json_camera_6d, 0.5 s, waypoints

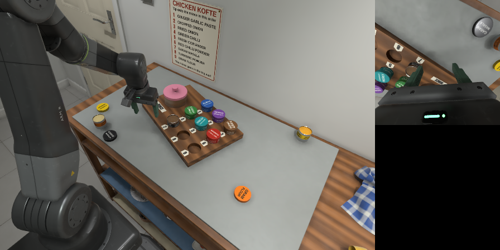R -161 -51 860, 4 60 80, -97 -18 18, 74. Base. Camera 701, 0 -70 -71
{"arm": {"position": [-0.161, -0.051, 0.860], "rotation": [-0.247, 0.783, -0.571, -0.968, -0.177, 0.176], "gripper": 0.074}, "base": [0.000, 0.000, 0.000]}

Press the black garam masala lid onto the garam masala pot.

{"arm": {"position": [-0.323, 0.013, 0.879], "rotation": [-0.125, 0.766, -0.631, -0.992, -0.092, 0.084], "gripper": 0.074}, "base": [0.000, 0.000, 0.000]}
